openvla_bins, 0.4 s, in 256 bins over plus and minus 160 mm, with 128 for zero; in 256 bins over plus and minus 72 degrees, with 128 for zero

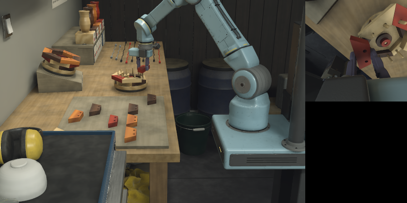R -31 -156 1869, 1 94 34, -92 -12 36, 30. Camera 603, 0 -94 -34

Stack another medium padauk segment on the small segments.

127 128 143 128 129 128 3
